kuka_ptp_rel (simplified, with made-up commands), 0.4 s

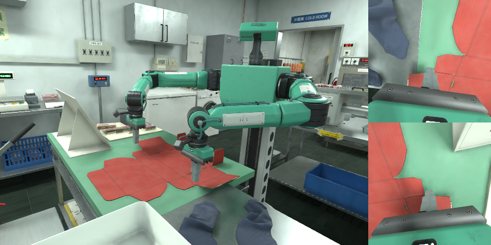R joints 89 48 -99 90 -91 80 -129, 644 -305 49, 0 0 -100, -16 -99 0, 0. L joints 84 22 -91 69 86 -85 37, 718 128 50, -1 0 -100, -17 -99 0, 0. Torso joints 622. Base. Camera 1260 537 427, -73 -63 -26, -66 75 4

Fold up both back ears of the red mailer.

R: PTP_REL {A1 -0.14, A2 -0.26, A3 0.04, A4 -0.33, A5 0.00, A6 -0.03, A7 -0.06}
L: PTP_REL {A1 -0.13, A2 -0.40, A3 -0.07, A4 -0.54, A5 -0.02, A6 0.12, A7 -0.13}
L: GRIP(0.1)
